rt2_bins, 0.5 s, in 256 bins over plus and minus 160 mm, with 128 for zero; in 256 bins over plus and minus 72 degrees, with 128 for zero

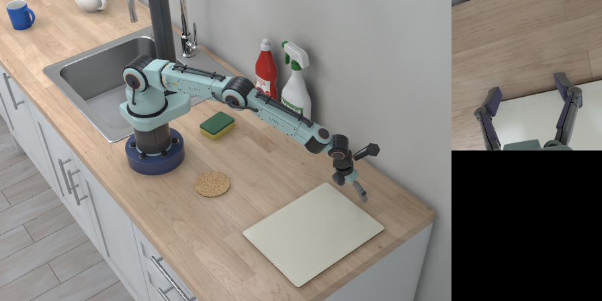R 478 318 936, 0 34 -94, 100 0 0, 70. Camera 1222 -557 2073, -63 41 -66, 59 81 -6

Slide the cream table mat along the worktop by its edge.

0 128 128 118 128 128 128 62
